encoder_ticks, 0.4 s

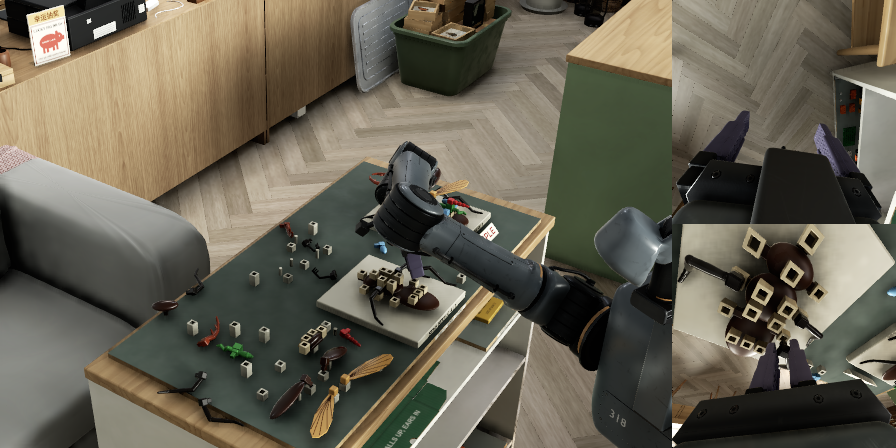R joints 125 29 78 106 65 39 -35, 50 -671 930, -24 10 -97, -38 -93 0, 18. L joints 23 -10 -37 90 13 -115 26, 462 -37 707, 0 0 -100, 0 -100 0, 94. Torso joints 247. Base. Camera 1135 634 2110, -47 -70 -54, -84 55 2
3469,2384,2939,3252,2783,2495,1646,18,2304,1929,1629,3076,2197,739,2343,94,247,0,0,2048

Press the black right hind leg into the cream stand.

3455,2388,2950,3257,2778,2478,1626,0,2304,1929,1629,3076,2197,739,2343,94,247,0,0,2048
